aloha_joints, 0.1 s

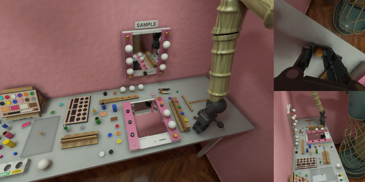R joints 108 16 -13 127 -23 20 3, 417 -392 821, 0 0 -100, 1 100 0, 38. Torso joints 845. Camera 255 126 1541, 62 -32 -72, -46 -89 0
[1.889, 0.279, -0.232, 2.212, -0.399, 0.354, 0.050, 0.34, 0.845]

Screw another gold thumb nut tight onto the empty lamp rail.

[1.883, 0.277, -0.230, 2.210, -0.397, 0.358, 0.050, 0.34, 0.845]
